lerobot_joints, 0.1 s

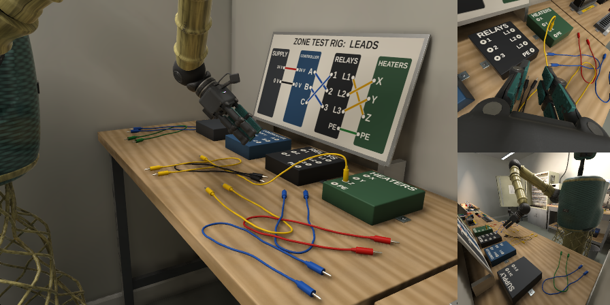R joints 129 28 33 127 64 81 147, 676 -271 973, 47 -59 -65, -78 -62 0, 28. Torso joints 651. Base. Camera 195 -1133 1230, 42 86 -30, 90 -44 0
{"j1.pos": 129.0, "j2.pos": 28.5, "j3.pos": 32.7, "j4.pos": 127.4, "j5.pos": 64.4, "j6.pos": 80.9, "j7.pos": 146.8, "grip.pos": 25, "t1.pos": 651.2, "forward.pos": 0.0, "left.pos": 0.0, "turn_left.pos": 0.0}

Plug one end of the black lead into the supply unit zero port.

{"j1.pos": 123.8, "j2.pos": 26.5, "j3.pos": 31.3, "j4.pos": 126.7, "j5.pos": 59.1, "j6.pos": 82.0, "j7.pos": 151.6, "grip.pos": 25, "t1.pos": 651.2, "forward.pos": 0.0, "left.pos": 0.0, "turn_left.pos": 0.0}
